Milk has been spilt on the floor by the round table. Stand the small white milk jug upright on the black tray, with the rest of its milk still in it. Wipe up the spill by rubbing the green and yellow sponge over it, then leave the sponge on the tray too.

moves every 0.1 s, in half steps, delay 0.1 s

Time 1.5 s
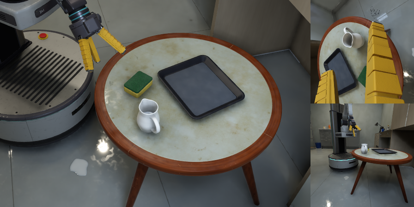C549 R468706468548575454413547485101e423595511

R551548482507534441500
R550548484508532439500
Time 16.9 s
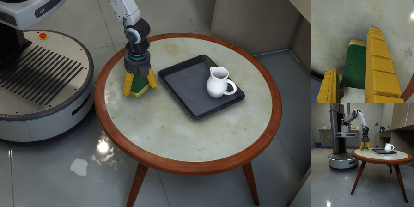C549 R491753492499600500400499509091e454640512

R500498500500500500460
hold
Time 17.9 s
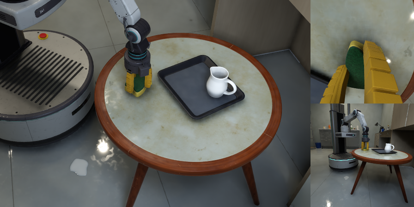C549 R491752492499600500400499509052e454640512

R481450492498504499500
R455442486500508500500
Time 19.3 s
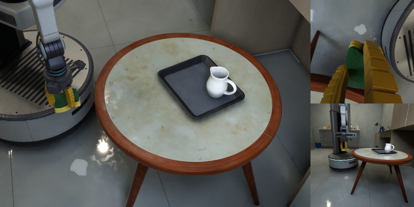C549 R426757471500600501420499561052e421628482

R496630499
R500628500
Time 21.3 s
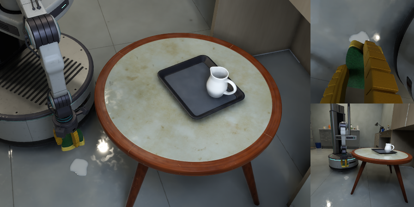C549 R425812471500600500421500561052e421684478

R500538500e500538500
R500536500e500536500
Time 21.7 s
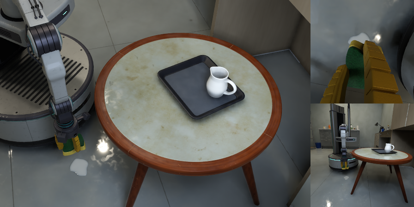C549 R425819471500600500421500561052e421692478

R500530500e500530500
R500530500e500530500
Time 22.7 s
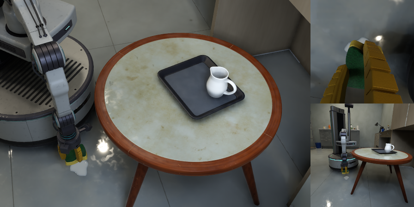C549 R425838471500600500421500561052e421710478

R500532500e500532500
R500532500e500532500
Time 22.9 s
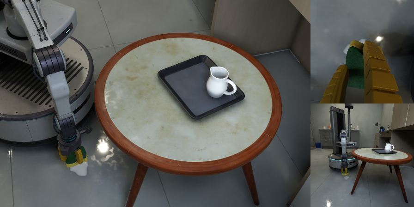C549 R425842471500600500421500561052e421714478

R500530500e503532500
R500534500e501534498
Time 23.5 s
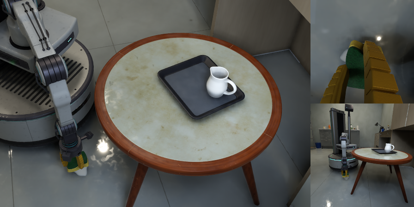C549 R425851471500600500421500561052e422724478

hold
hold
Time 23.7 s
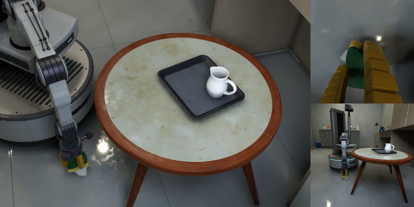C549 R425851471500600500421500561052e422724478

hold
R497504510
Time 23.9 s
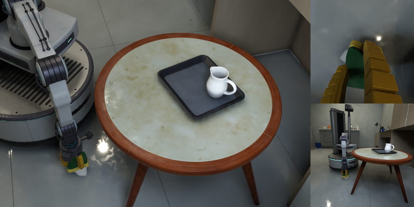C549 R425851471500600500421500561052e422724478

R494508523
R490518538
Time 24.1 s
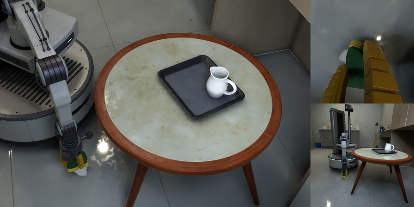C549 R425851473500600501421499561052e422724478

R489526545
R492534532498498499500
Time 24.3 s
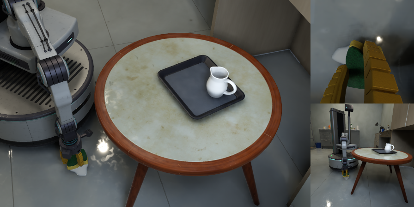C549 R424854477500600500421500561052e422726479

R500534513
R522522489500500500500
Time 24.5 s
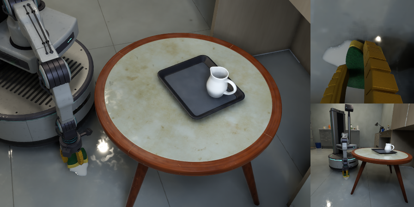C549 R423857480500600500420500561052e423729480

R544508469
R550504435
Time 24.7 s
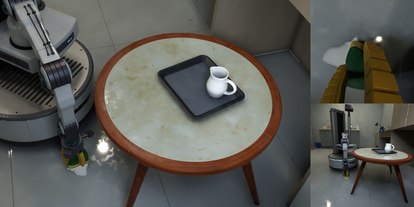C549 R426859478500600500421500561051e424731481

R541504412
R513502418
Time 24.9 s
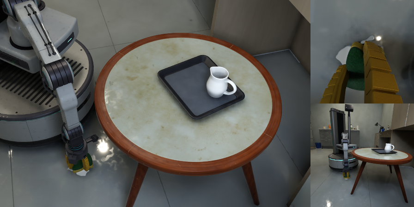C549 R431859471500600501421499561051e425732482

R483502448
R460502498
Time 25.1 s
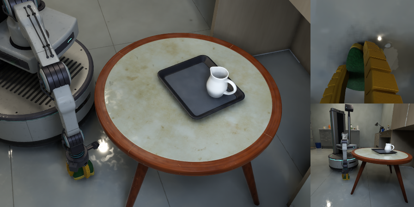C549 R432859465500600501420499561051e422734481

R449502544
R455502577
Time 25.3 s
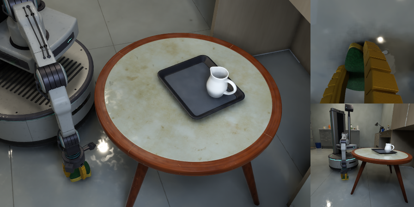C549 R428859463500600500421500561051e420734479

R475504588
R505504563
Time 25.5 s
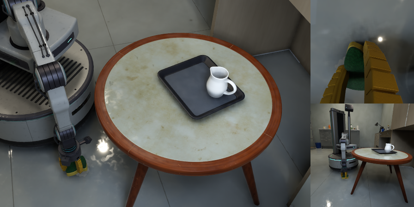C549 R423859473501600499421501561052e419732478

R530502527
R546502475
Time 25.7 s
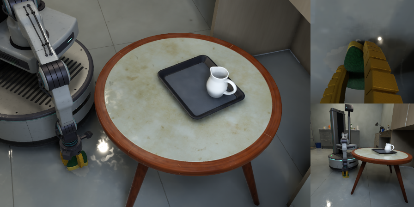C549 R424859478500600499421501561051e422732480

R550502432
R534502414
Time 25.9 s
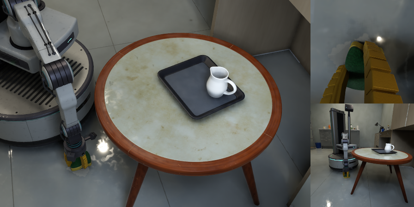C549 R429859474500600500421500561051e425732481

R508502421
R478502461
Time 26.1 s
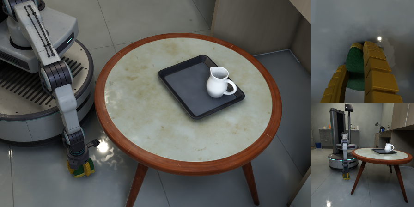C549 R432859468500600501421499561051e424734481

R457502506
R449502554
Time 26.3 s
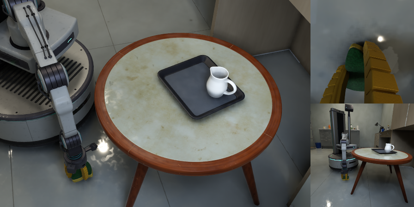C549 R429859463500600500421500561051e421735480

R456502583
R481502583
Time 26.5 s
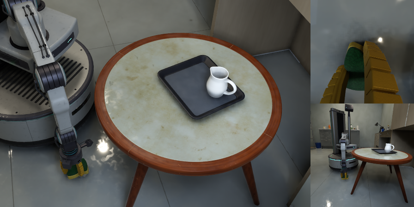C549 R424859469501600499421501561052e419733479

R510504560
R535504513
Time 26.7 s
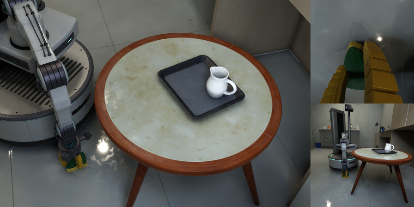C549 R423859477501600499421501561052e421731479

R549504468
R545502429
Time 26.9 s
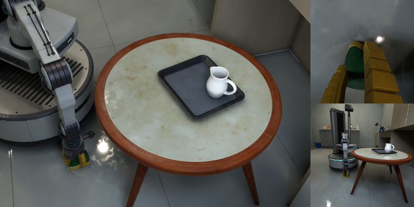C549 R427859477500600500421500561051e424732481

R532500410
R501500429
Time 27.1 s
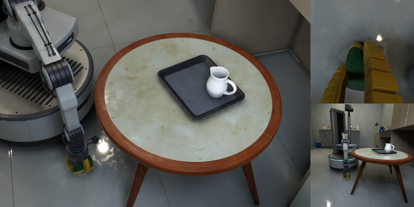C549 R431859469500600501421499561051e424733482

R473502467
R453502516
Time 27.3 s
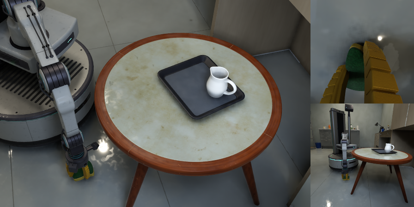C549 R431859463500600500421500561051e422735481

R449502559
R462504585
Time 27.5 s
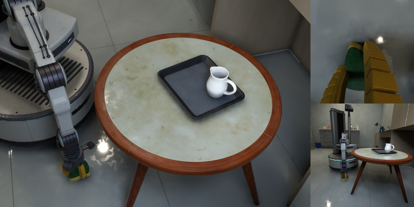C549 R427859464500600499421501561052e419733479

R480500584
R493482556
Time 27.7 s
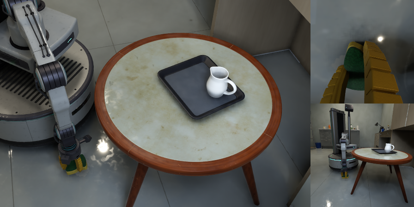C549 R423859472501600499421501561052e420732479

R498460522
R504434495
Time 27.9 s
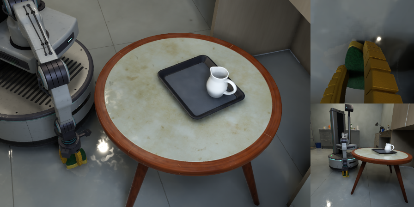C549 R422857479500600499421501561052e422730479

R504416488
R505402484
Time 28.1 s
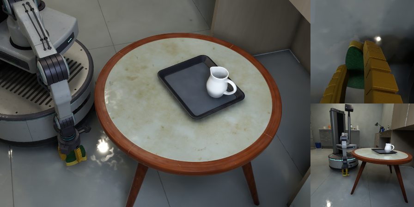C549 R423848478500600499421501561052e423723478

R508396481502502501500
R509394479
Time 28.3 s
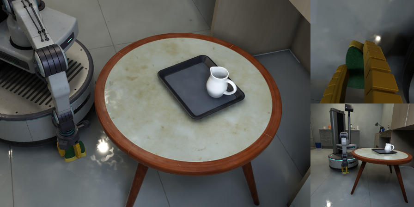C549 R423840477500600499421501561052e423713477

R509398479
R508408481
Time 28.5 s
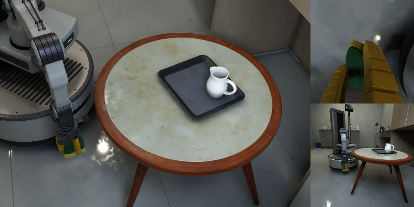C549 R424826474500600500421500561052e423702478

R505424484
R503448490
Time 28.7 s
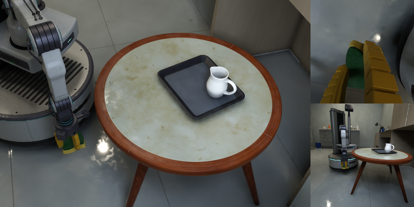C549 R425817472500600500421500561052e422692479

R502470494
R501486498
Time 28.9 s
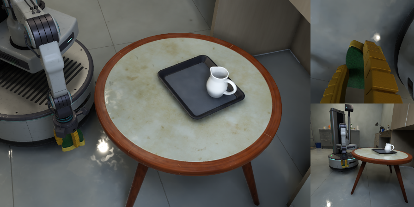C549 R425812471500600500421500562052e421686480

hold
hold
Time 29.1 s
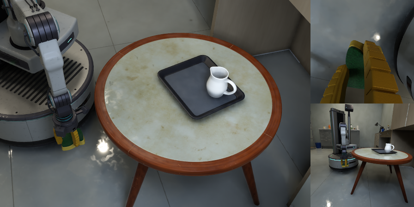C549 R426811471500600500421500562052e420684481

hold
hold
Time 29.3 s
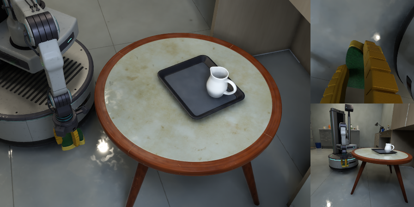C549 R426811471500600500421500562052e420684481

hold
R501502498
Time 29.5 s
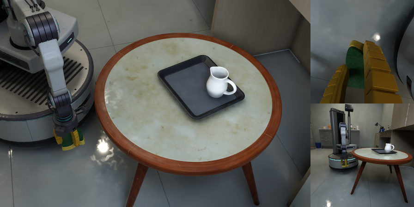C549 R426811471500600500421500562052e420684481

hold
hold
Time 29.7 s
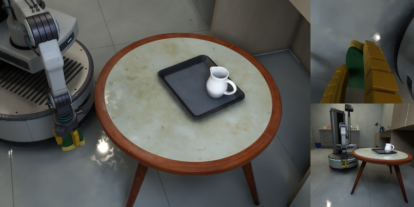C549 R426811471500600500421500562052e420684481

hold
R500488500500502500500
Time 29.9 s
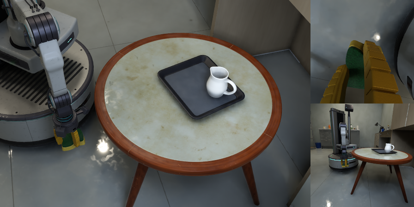C549 R426811471500600500421500562052e421684481

R497470500
R496444499
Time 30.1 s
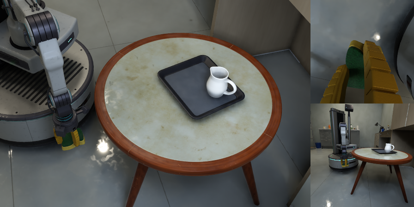C549 R426809471500600500422500562052e420684481

R494420498500502500500
R491398498
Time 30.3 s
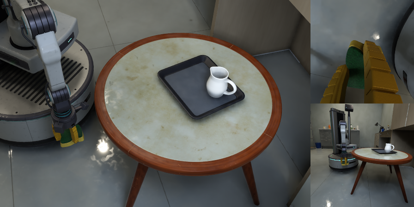C549 R425805471500600500422500562052e419678482

R488384498500504500500
R488378498
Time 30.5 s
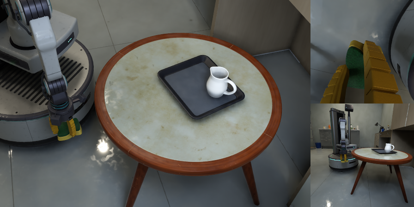C549 R424791471500600500422501563052e416669486

R490376500502502501500
R491376498502504501500
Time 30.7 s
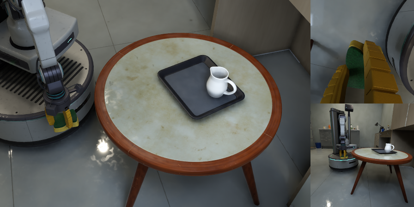C549 R423781471501600499423501564052e412658492

R491376498
R500378500
